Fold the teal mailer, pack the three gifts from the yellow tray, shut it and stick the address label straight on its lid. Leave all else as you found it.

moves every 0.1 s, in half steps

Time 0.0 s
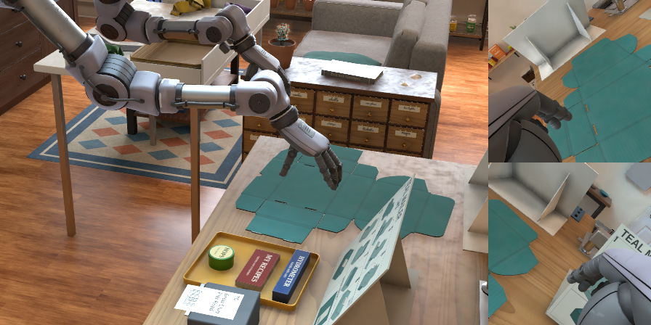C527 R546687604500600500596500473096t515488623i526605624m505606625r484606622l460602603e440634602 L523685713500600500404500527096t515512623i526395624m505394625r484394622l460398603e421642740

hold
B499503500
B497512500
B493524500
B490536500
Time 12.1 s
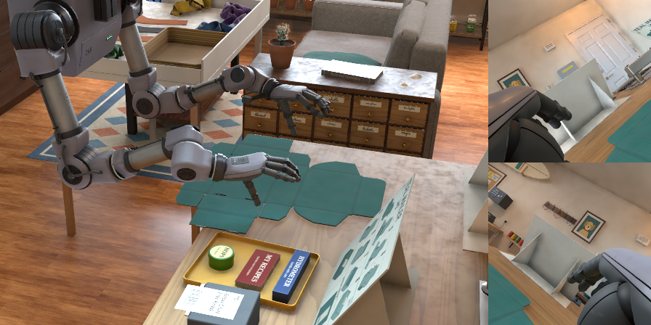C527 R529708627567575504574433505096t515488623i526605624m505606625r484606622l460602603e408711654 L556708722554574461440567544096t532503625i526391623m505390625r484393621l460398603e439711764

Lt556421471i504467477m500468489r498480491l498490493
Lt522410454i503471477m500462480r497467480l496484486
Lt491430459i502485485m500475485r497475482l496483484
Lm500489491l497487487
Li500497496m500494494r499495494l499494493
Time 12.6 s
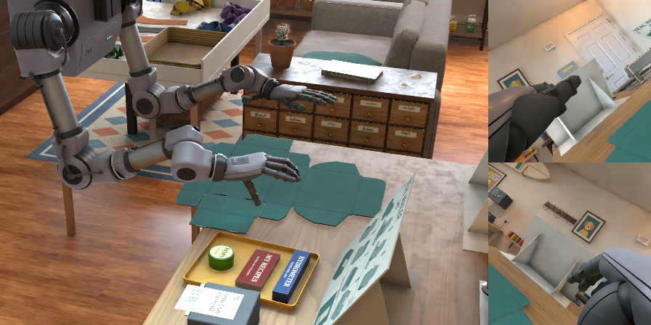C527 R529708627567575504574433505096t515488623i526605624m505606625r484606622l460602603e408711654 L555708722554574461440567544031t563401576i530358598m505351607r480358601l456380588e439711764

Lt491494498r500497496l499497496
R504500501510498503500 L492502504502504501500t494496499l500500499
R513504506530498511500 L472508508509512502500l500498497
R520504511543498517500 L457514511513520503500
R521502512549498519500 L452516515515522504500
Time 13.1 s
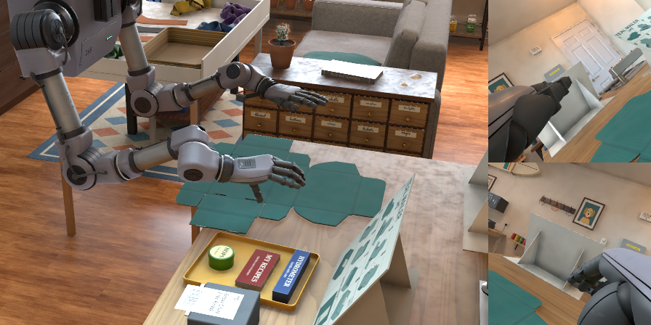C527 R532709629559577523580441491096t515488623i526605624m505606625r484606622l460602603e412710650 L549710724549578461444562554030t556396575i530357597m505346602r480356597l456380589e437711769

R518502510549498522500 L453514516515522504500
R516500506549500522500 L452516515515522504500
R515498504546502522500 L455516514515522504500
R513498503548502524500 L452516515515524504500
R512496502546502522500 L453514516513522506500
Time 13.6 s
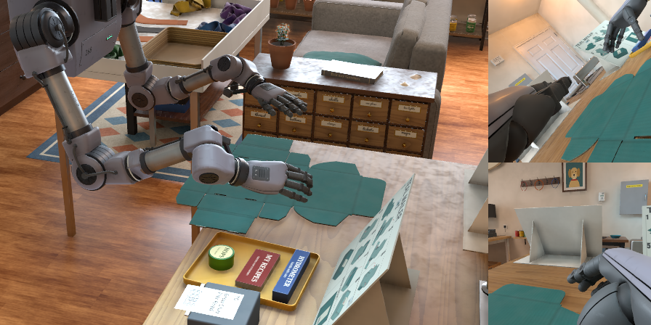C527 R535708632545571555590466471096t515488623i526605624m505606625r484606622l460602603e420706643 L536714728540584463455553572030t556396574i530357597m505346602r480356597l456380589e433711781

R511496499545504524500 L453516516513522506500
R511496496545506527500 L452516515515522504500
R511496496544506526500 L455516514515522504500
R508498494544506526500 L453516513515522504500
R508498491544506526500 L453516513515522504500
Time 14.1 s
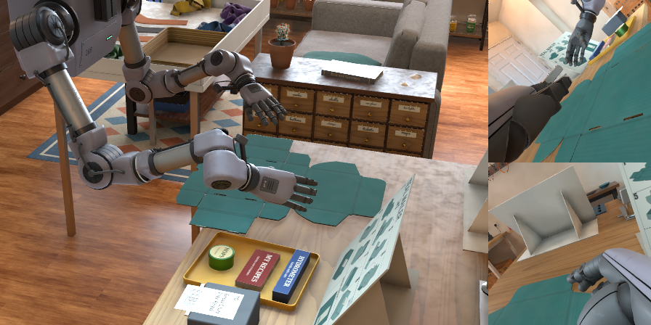C527 R538707632532548582591508459096t515488623i526605624m505606625r484606622l460602603e425701636 L522719732529591469471539587030t556396574i530357597m505346602r480356597l456380589e430710791

R508498491544508528500 L453516513513522506500
R507500488544508528500 L453516513513522506500
R507500488542508527500 L454516512515522504500
R506502487541508529500 L453516510515520504500
R506502484543510530500 L451516509513520506500
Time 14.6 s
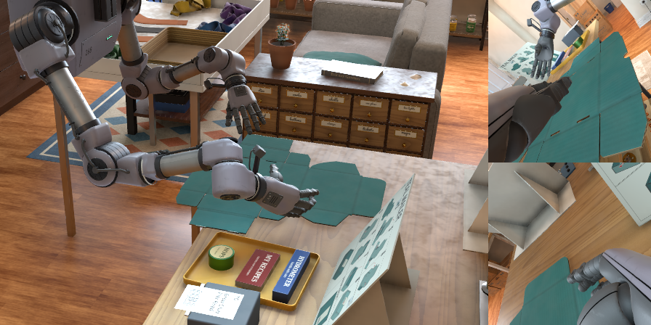C527 R539706629530519594580549465096t515488623i526605624m505606625r484606622l460602603e430696629 L508724736520595477488525596030t556396574i530357597m505346602r480356597l456380589e427708796

R506502484541510529500 L452518508512520505500
R504502483540508530500 L454518506513518503500
R504502480541508531500 L452520502512516505500
R505504478541508531500 L453522495510514503500
R505504478540508530500 L455524489507512504500
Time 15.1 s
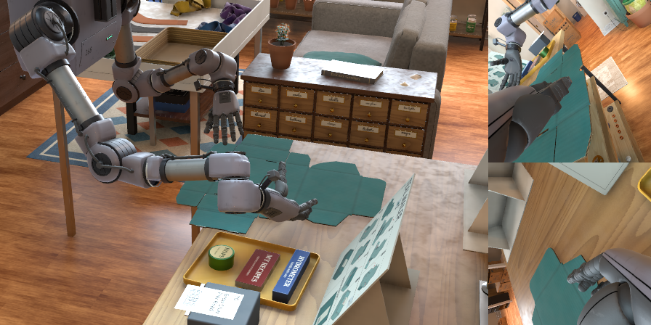C527 R541705624536490593559580485096t515488623i526605624m505606625r484606622l460602603e434690624 L495729736514598485503515599030t556396574i530357597m505346602r480356597l456380589e420710792

R502504478541508531500 L458526481
R501502477541508531500 L462526477502502501500
R501500480531506525500 L469522477
R500500490515502513500 L486510489
R501500498 L498502499
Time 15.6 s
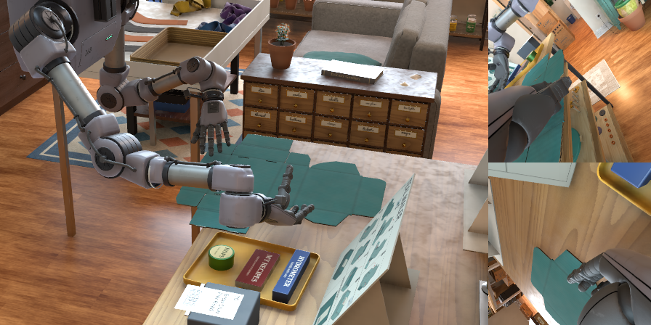C527 R542705619545474586540591507096t515488623i526605624m505606625r484606622l460602603e438685619 L487734732513598485505514599030t556396574i530357597m505346602r480356597l456380589e410712779

hold
hold
R500504500 L501510498
R502508501 L501518498
R502508504 L500520500
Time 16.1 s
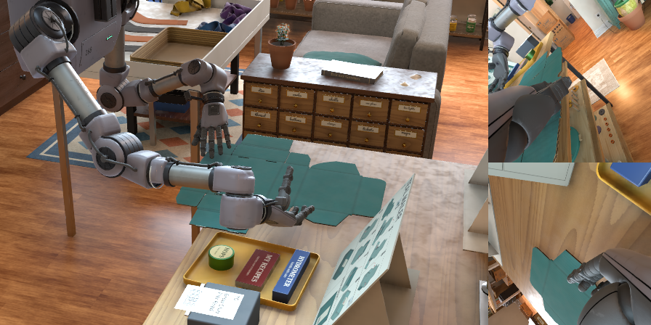C527 R542706620545474586541591507096t515488623i526605624m505606625r484606622l460602603e438685619 L488737732513598486505514599030t556396574i530357597m505346602r480356597l456380589e410712779

R503508503 L499522502
R502510501 L500522500
R502508501 L502522501m500501501
R503508503 L500522500m500501501
R503508505 L500520500
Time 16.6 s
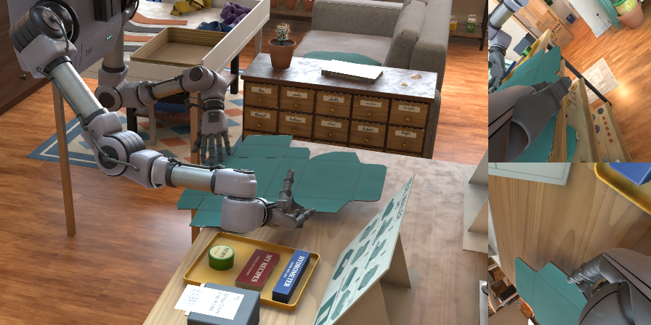C527 R543708620545474586541591507096t515488623i526605624m505606625r484606622l460602603e439684620 L488743732513598485505514599030t556396574i530357597m505345601r480356597l456380589e409712779

R512508520
R520510539 L499504502
R525506549 Lm500501500r500501501
R524506546
R524504543 Lm500502501r500499500
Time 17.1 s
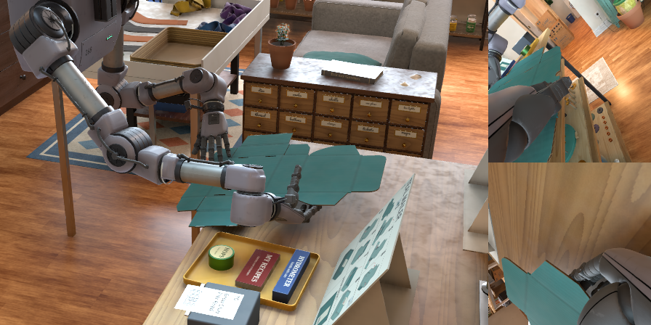C527 R548710631544474586541591507096t515488623i526605624m505606625r484606622l460602603e443685626 L488744732513598485505514599030t556396574i530357597m505346600r480356597l456380589e408712779

R523502545 Lm500502502r500499500
R523502545 Lm500500501r500500501
R520500542 Lm500499500r500501501
R512500526 Lm500501501
Lm500502502r500499499
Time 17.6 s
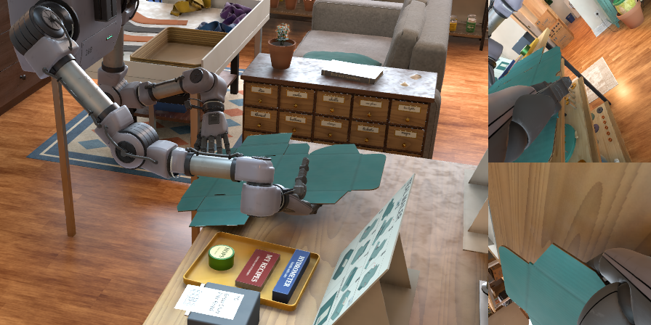C527 R553711640545474586541591507096t515488623i526606624m505606625r484606622l460602603e446685633 L488744732513598485505514599030t556396574i530357597m505346601r480355597l456380588e408712779

Lm500501501r500500499
Lm500501502r500501500
L503496500r500501501
R500498500 L509466492499498502500
L519438480495494503500m500501501
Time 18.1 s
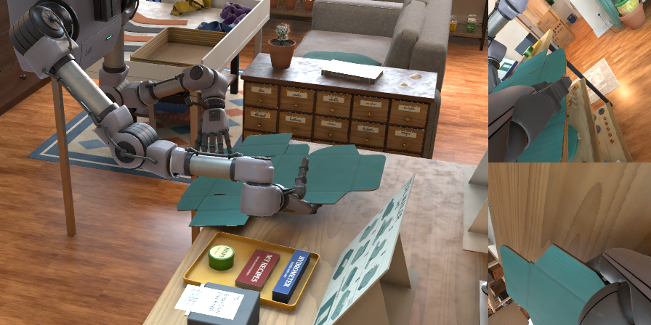C527 R553711640545474586541591507096t515488623i526606624m505606625r484606622l460602603e446685633 L489739731513598485504515599029t556396574i530357597m505347603r480355597l456380588e410712778

L542448462488488508500m500500499
R502496501 L560476446481482513500
L564496438481480513500m500499499
R500498500 L561504439481480513500
R498498499 L550518448484482510500
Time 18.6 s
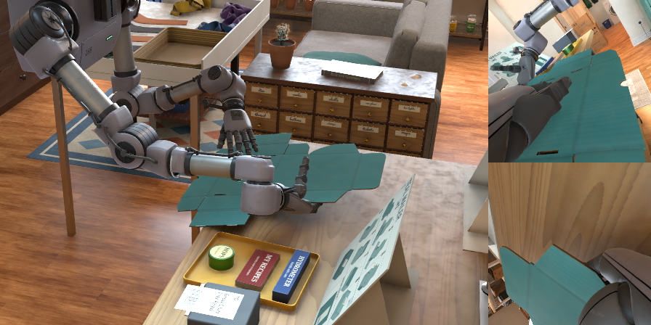C527 R553710640545474586541591506096t515488623i526606624m505606625r484606622l460602603e446685633 L504735715505595471485530594030t556396574i530357597m505346602r480355598l456380588e423713767

L542528462486486507500
L523538478492492504500
R500498500 L509544492
L501548498498498499500
R500498500 L500546500
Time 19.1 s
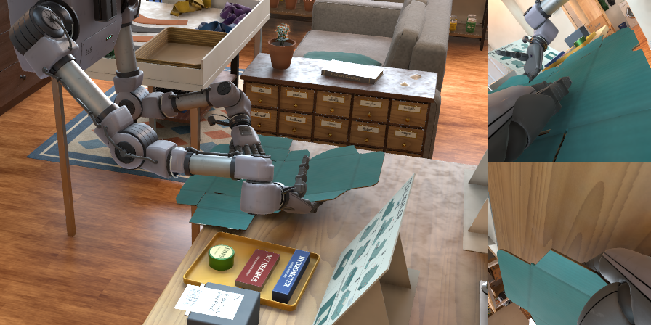C527 R553710641545474586540591507096t515488623i526606624m505606625r484606622l460603603e446685633 L509744711505593464479536591031t556396574i530356596m505344599r480353595l456378586e426713764

L497534500r500501501l500499498
L496522502i500502502l500500499
Li500503504m500504505r500503504l500500499
Rl500498501 Li499504505m500505506r501504505l501503502
R498496499498500499500 Lm500506507l500501499
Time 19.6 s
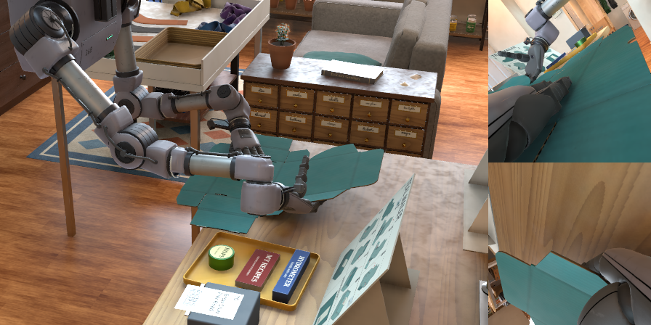C527 R553709641544474586541591507096t515488623i526606624m505606625r484606622l460603602e446685633 L509746710507592462480538590032t556396574i531354594m505343598r480353594l456377585e425713766

R486496499500496487500l501497502 Li499505505r501506506l500501499
R473496498502490476500l501497502 Lm500506507l500501498
R466496498503486471500l501497502 Li499505505m500507507r501506506l500500498
R467494499503486468500i500498501l500498501 Li499504505m500507508r501505506l500501499
R466492503497486469500 Lm500508508l500501499
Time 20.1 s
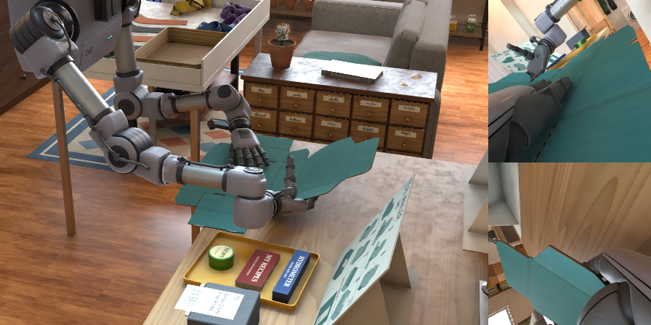C527 R545707640528464589561578512096t515488623i526607624m505607625r484606622l461600604e442687629 L509746710506592462480539590032t556396574i531355594m505344599r480353594l456377583e425713766

R464488506488486470500l500501500 Lm500507508l500500499
R461490510483486470500i500497501m500499500 Li499505506r501506507
R464494509483488470500l499503498 Li499506507l500500501
R463500511483486470500i500496501 Lm500508509r501507508l500500502
R463504511483486470500l500502499 Li499506508m500508509l500501503
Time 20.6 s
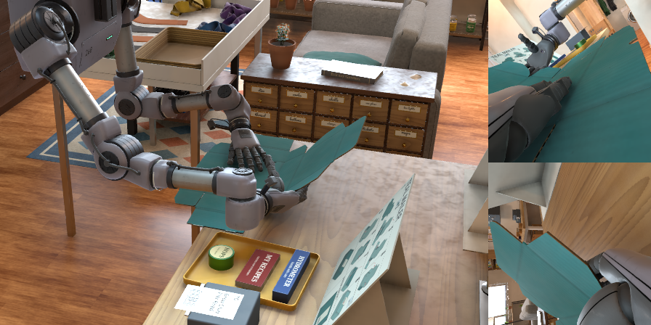C527 R535706643507474596580559510096t515488623i526607624m505607625r484606622l460602603e437691628 L509745710506592461480539590031t556396574i530355595m505345599r480354595l456377583e425713766

R464508509483488470500i500495502l500500501 Li499507508m500509510r501507509l500501503
R465510508483488470500 Lm500509510r501508509l500501502
R465510508483488470500l500499500 Li499506506m500509510r501508509l500500501
R465512508481488469500i499494502 Lm500510510r501508509l500501501
R465514508483488470500 Li499506506m500509510r501508508
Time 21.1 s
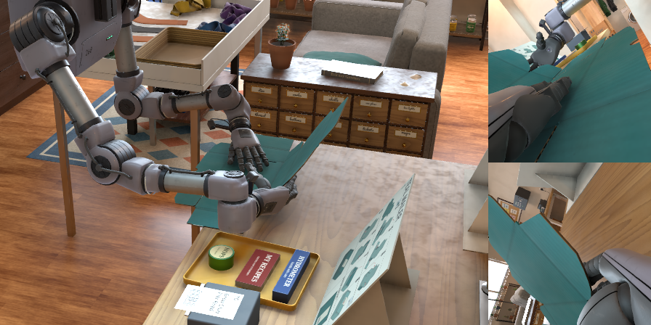C527 R526709645491491599593535511096t515488623i526606624m505606625r484606622l461599605e432694627 L509745710506592461481540590030t556396574i530357597m505346601r480354597l456378585e425713766

R465514508483488470500 Lm500510510
R464514506481490469500i499494502 L495520506
R462514508480492471500
R464516509477492471500 Lm500509510
R467518509477492471500
